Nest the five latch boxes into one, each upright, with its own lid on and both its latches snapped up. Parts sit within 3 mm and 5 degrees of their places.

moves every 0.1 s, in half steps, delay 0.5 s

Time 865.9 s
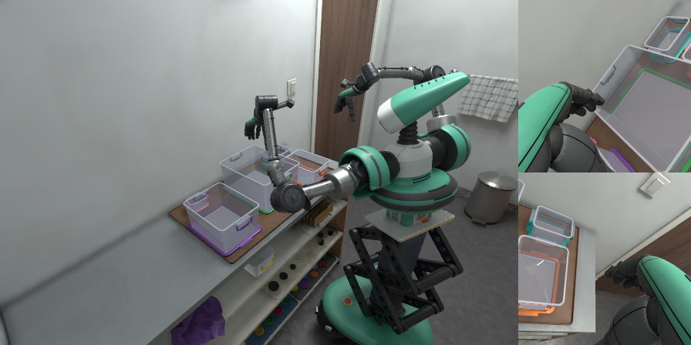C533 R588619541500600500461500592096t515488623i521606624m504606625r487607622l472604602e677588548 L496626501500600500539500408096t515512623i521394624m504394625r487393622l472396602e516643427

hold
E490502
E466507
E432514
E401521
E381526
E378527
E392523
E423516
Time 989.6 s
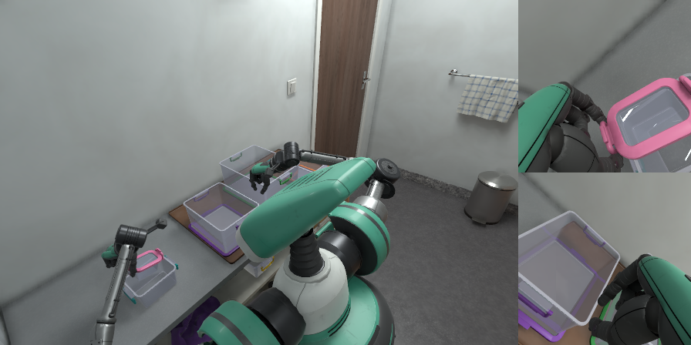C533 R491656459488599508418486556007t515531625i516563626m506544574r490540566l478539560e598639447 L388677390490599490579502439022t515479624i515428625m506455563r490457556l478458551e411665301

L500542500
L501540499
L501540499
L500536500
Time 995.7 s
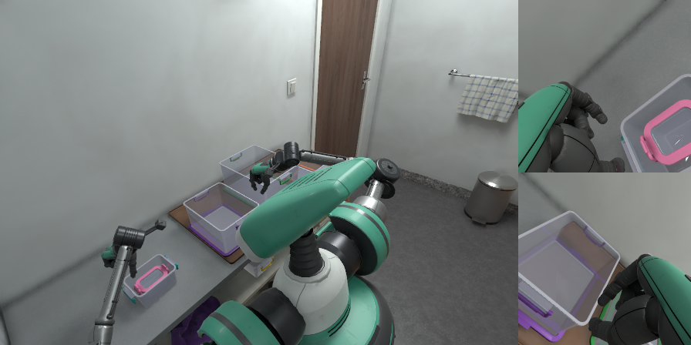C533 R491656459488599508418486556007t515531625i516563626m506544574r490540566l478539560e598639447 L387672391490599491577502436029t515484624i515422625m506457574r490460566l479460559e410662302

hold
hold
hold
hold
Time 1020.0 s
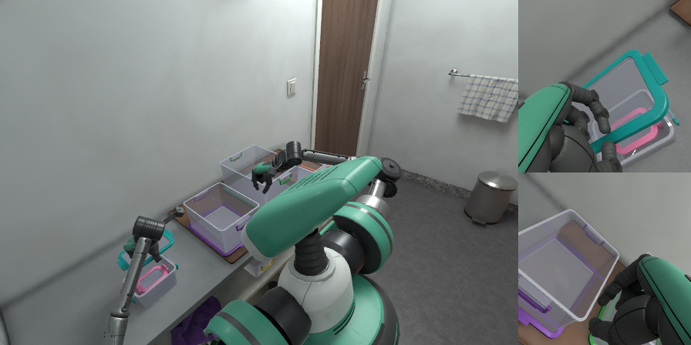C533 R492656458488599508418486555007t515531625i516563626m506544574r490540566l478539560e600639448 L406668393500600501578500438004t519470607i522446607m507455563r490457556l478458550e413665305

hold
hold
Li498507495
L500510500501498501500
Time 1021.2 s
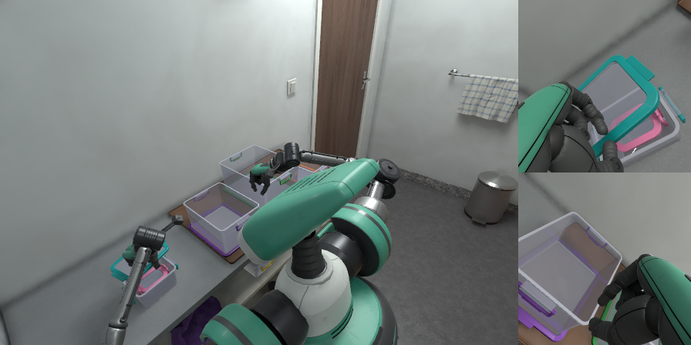C533 R491656458488599508418486555007t515531625i516563626m506544574r490540566l478539560e598639447 L405677392497600505581505442004t520470607i519445607m507455563r490457556l478458550e414669299

hold
hold
hold
L500502500497506500500t499497497
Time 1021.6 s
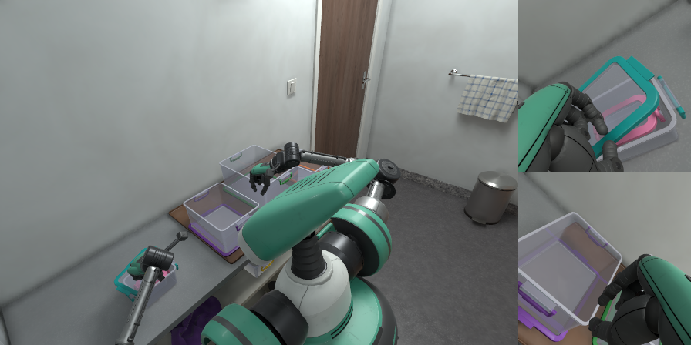C533 R491656458488599508418486555007t515531625i516563626m506544574r490540566l478539560e598639447 L404688391494599511584511447004t520470607i519445608m507455563r490457556l478458550e416673293

L500506500496512501500
L500512503493522501500
L500516506493528501500
L500518506493526501500
L498518504494522500500
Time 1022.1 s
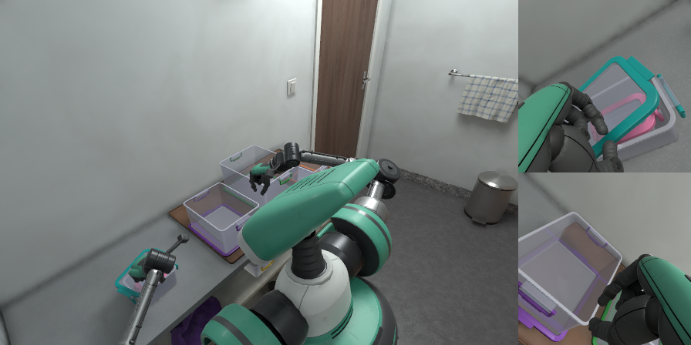C533 R491656458488599508418486555007t515531625i516563626m506544574r490540566l478539560e598639447 L404689391493599511584511447004t520470607i519445608m507455563r490457556l478458550e416673293

L500518503497514500500t498497497i502508495
L500518500
L500514500
L500508500
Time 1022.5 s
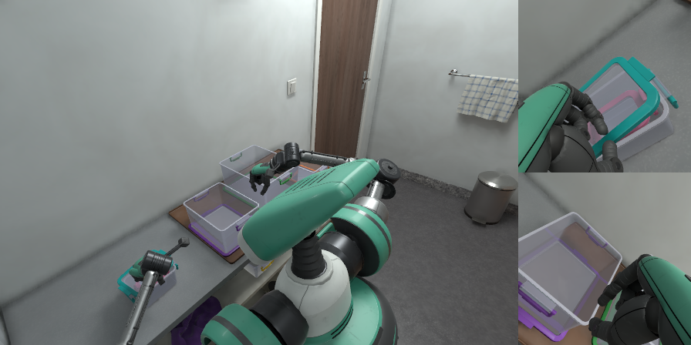C533 R491656458488599508418486555007t515531625i516563626m506544574r490540566l478539560e598639447 L404692392494600507574509433004t520470607i519445608m507455563r490457556l478458550e416673291

hold
hold
Lt499499499i500504498
Lt500500501i500501500
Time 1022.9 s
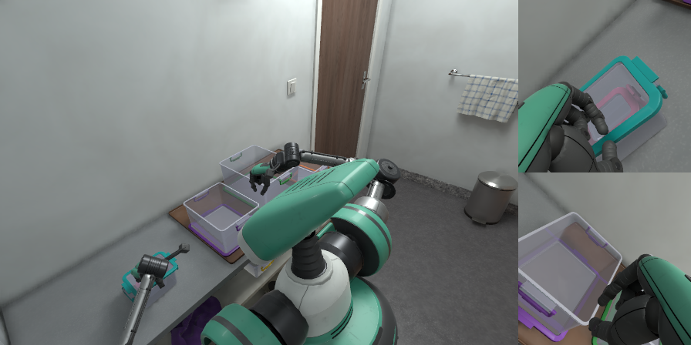C533 R491656458488599508418486555007t515531625i516563626m506544574r490540566l478539560e598639447 L404696393494600505568508427004t520469607i520445608m507455563r490457556l478458550e417673290

Lt500501500i500499500
Lt500502500i500498500
Lt500503499i500497500
Lt500504500i500497500
Lt499507501i499488500m500501504r500501504l500501503
Lt499504500i498488500m500501506
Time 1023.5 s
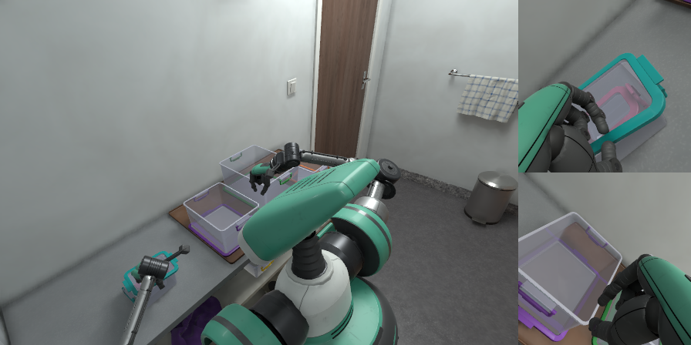C533 R491656457488599508418486555007t515531625i516563626m506544574r490540566l478539560e598639447 L404696393494600505568508427005t519470607i520445607m507455563r490457556l478458550e417673290

Lt498501500i497491501r500502507l501502506
Lt499498499i498498500m499500506l500501503
L500494500t499498500m499500505r500500503l501502504
L500486500m500501505r500500502l501501503
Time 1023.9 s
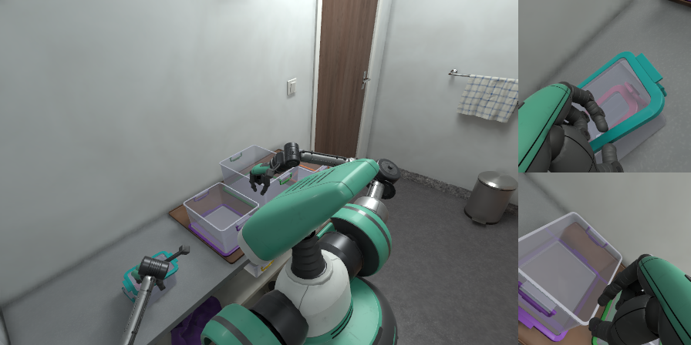C533 R491656458488599508418486555007t515531625i516563626m506544574r490540566l478539560e598639447 L404697393494600505568508427012t519474607i520440607m507455563r490457556l478458551e417673290

L500476500t500499500r500500502
L500470500r500501503l500500502e493486507
L500470500
L500474500
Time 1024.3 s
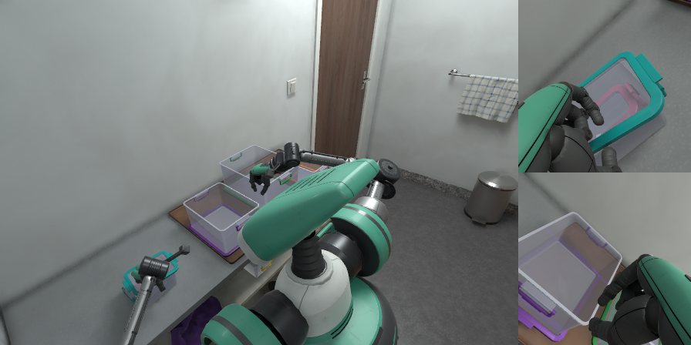C533 R491656458488599508418486555007t515531625i516563626m506544574r490540566l478539560e598639447 L404696393494600505568508427016t517475606i517432607m506456571r490459563l478460556e417673290

L500482500
L500490500
hold
hold
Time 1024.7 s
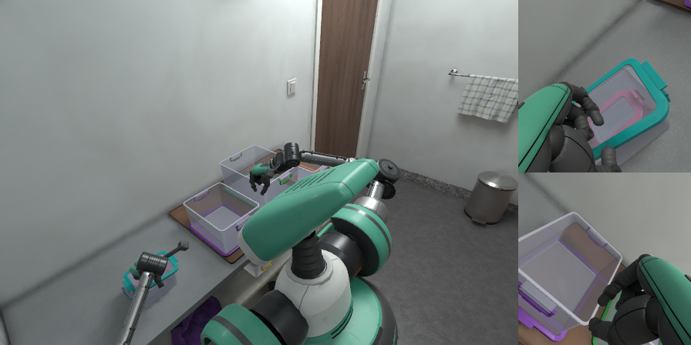C533 R491656458488599508418486555007t515531625i516563626m506544574r490540566l478539560e598639447 L404691393494600505568508427015t517474606i517432607m507457574r490460566l479461559e416671291

hold
hold
Rt500499500i500502500
Rt500490502i499512502
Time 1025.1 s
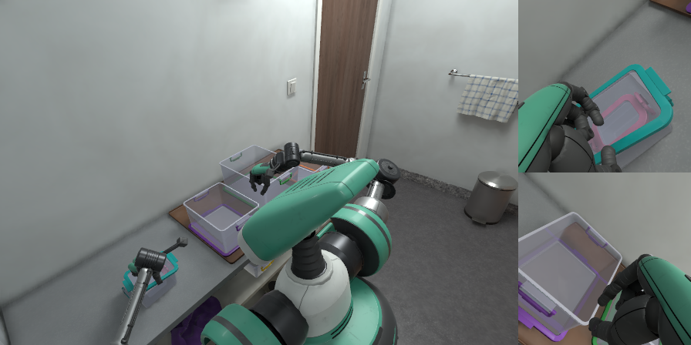C533 R491656458488599508418486555007t515531625i516563626m506544574r490540566l478539560e598639447 L404688393494600505568508427015t517474606i517432607m507457574r490460566l478461559e415671292

Rt499475502i498528502
Rt499463500i499536499
Rt500468497i500531496
Rt500478496
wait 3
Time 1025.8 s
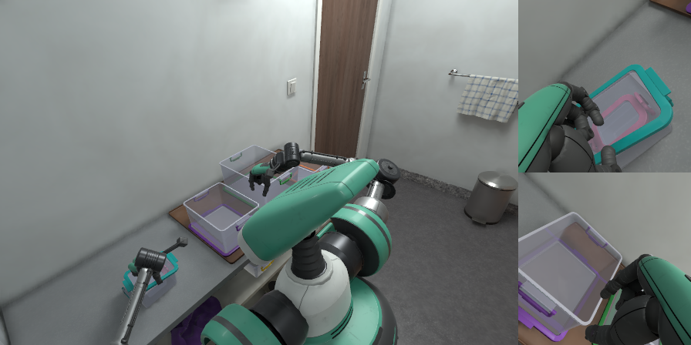C533 R491656458488599508418486555042t514509627i514588628m506544574r490540566l478539560e598639447 L404688393494600505568508427015t517474606i517432607m507457574r490460566l478461559e415671292

R489502494500496500500t500506501i500494501 L499498499500504500500t499505500i499495500
R478504488500490500500t500511501i500489501 L494498497500508500500
R458508479500484497500t500513501i500488500 L487496495499514501500
R440510472500478497500t500512498i500493499 L485494495497518500500
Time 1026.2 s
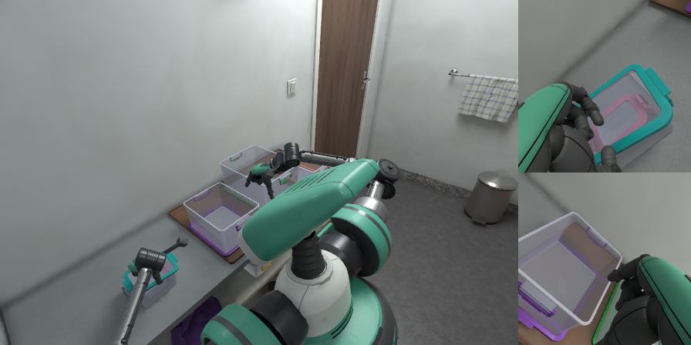C533 R491656458488599508418486555071t514488623i515603624m506544574r490540566l478539560e598639447 L404688393494600505568508427015t517474606i517432607m507457574r490460566l478461559e415671292

R420512463500470497500t500511493i500493491 L482492495499524499500
R410514458500466494500t501513485i501489484 L478492494499530499500
R405516455500464494500t501511484i501489483e409478526 L475492491499534499500
R403516454500462497500t501509488i501491489 L475492494500534500500
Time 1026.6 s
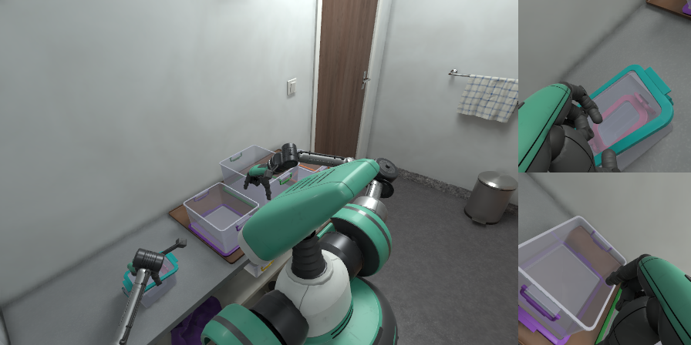C533 R486657455488599507414487550055t515498624i515592626m506544574r490540566l478539560e594638449 L403688392494600505564507423021t516479606i517428607m507457574r490460566l478461559e415670290

R403516454500462497500t500503497i500500501 L475494494500534500500
R403518454500464497500t500508497i500495499m500500498r500501498l501500498 L476498492499534499500
R403518454500464497500t500503500i500498499m501500500r500501500l501500500 L476498492499534499500
R405518455500464497500t501507498i502491495m500500499r500500498l500500499e400496494 L476498492499534499500
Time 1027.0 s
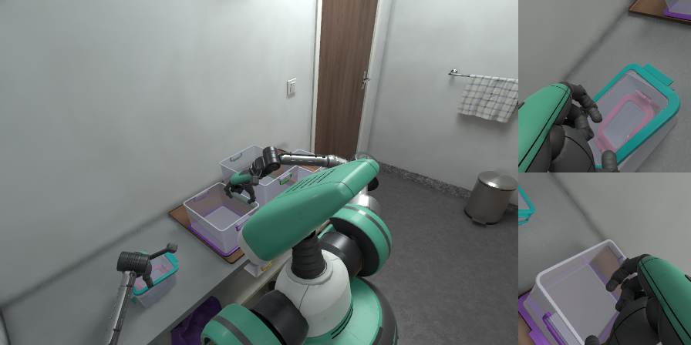C533 R468660447491600504404491528033t516514612i516579611m506544574r490540566l478539560e577634455 L399687391496600504547505412022t516479606i517427607m507457574r490460566l478461559e415668287

R408524456500464497500t500499500i500499499m500500501r500500501l500500501 L476500492499534499500
R412530457500466497500t500501499i500496499 L476502492497532500500
R415542460500468497500t500506498i501493498m500500498r500500498l500500498 L476504492499532501500
R417552463500468497500t501499501i500502501m500500501r500500501l500500501 L478504494500534500500
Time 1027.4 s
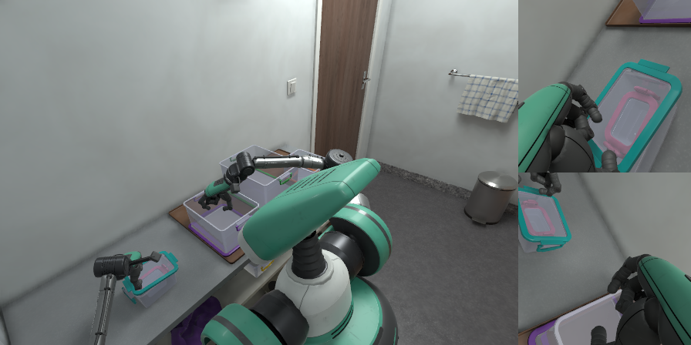C533 R448664436494600502400494501023t516521606i516574608m506544573r490541565l479539559e556633457 L394686390498600503523504403022t516479606i517427607m507457574r490460566l478461559e415666286

R422560464500470497500t500498501m500500501r500500501l500500501 L476508492499534499500
R426564466499472499500i499506502e420532460 L476508492497532500500
R436560470500474500500t500498500 L480508494497528500500
R445550475501478499500 L485506495497522500500
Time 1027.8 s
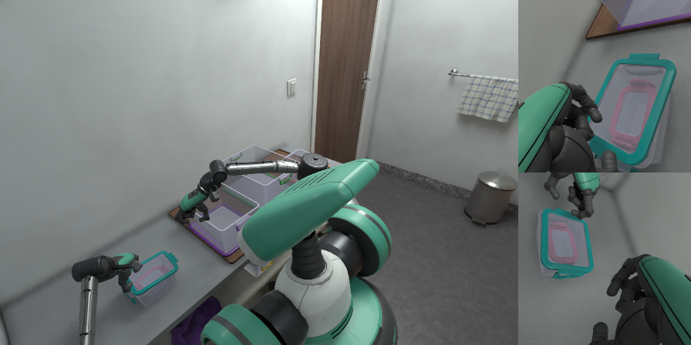C533 R429671427497600500403497476018t516523605i517569606m506544574r490540566l479539559e535635454 L388686388499600502499502400022t516479606i517427607m507457574r490460566l478461559e415667289

R461534482501486499500 L489504497499516501500
R475520488500492500500 L494504497500510500500
R490510496 L499500499500506500500
R499502499501498501500 L500498500
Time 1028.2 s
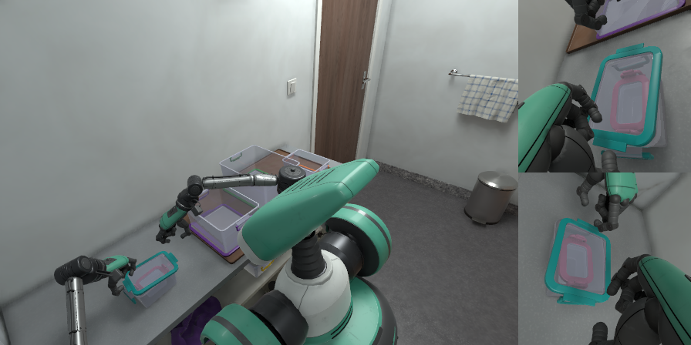C533 R413684419500600500410499456022t516521606i517573608m506544574r490540566l478539560e517642445 L384688386500600501475501403022t516479606i517427607m507457574r490460566l478461559e414667295

hold
hold
hold
R503500500500504500500 L500500503500502500500
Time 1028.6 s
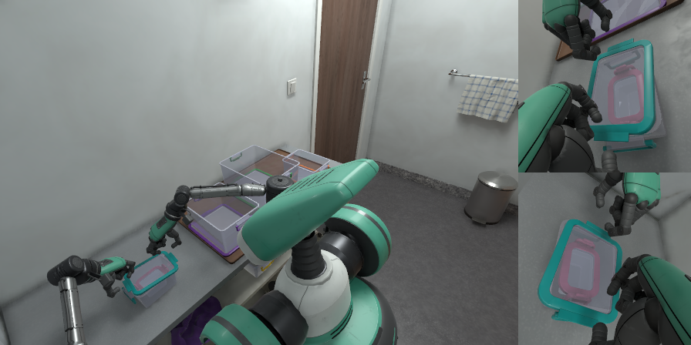C533 R407689416501600500414500449022t517521606i517573608m506544574r490540566l478539560e510646439 L382689386500600500467500406022t516479606i517427607m507457574r490460566l478461559e413667298

R506500500499506501500 L500500506500506500500
R508500500499510501500 L501500507500508500500
R511500497500512500500 L501500510500512500500
R513500496500514500500 L500500511500514500500
R513500496499514499500 L498500510500512500500
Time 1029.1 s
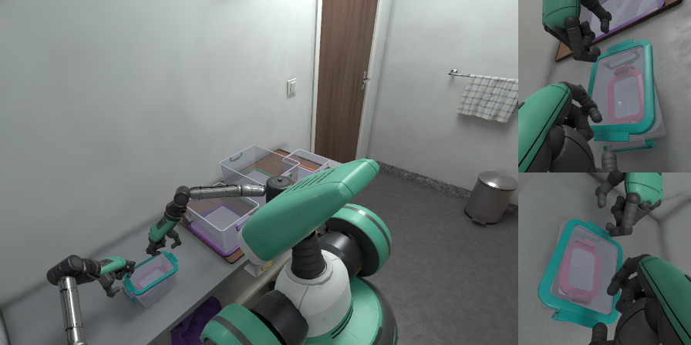C533 R407689417500600500414500449022t517521606i517573608m506544574r490540566l478539560e510645440 L382689386500600500467500406022t516479606i517427607m507457574r490460566l478461559e413667298

R511502497499512499500 L498500507499510501500
R508500500500508500500 L500500506499508501500
L500500503500504500500
hold
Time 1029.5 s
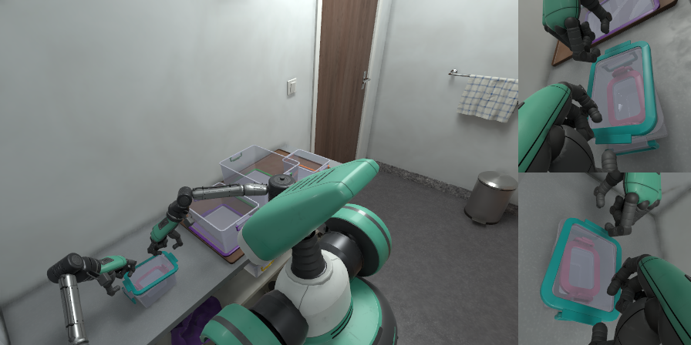C533 R409689416500600500410500456022t517521606i517573608m506544574r490540566l478539560e513645442 L382689388500600500460500409022t516479606i517427607m507457574r490460566l478461559e413667302

hold
hold
R500504497 L501504501
R500512494 L501512504
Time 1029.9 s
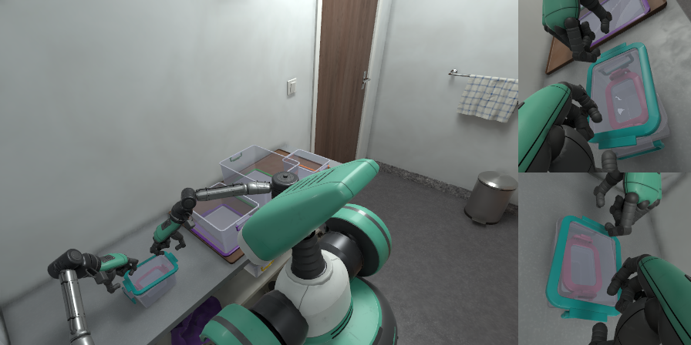C533 R411690416500600500407500463022t517521606i517573608m506544574r490540566l478539560e515644444 L382689389500600499454499411022t516479606i517427607m507457574r490460566l478461559e413667305

R502522493 L501522504
R502528493e500504500 L501528504
R500530497 L501528501
R499524499 L501524501501502501500
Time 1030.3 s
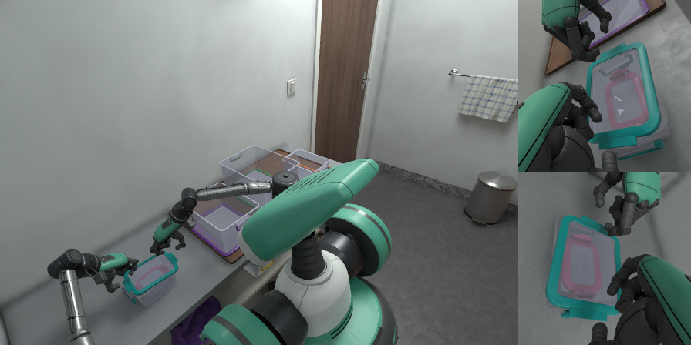C533 R411690416500600500407500463022t517521606i517573608m506544574r490540566l478539560e515644444 L382690390500600500453500411022t516479606i517427607m507457574r490460566l478461559e413667305

R501518499 L500516500
R501510499 L500508500500500500500
L501508499
hold
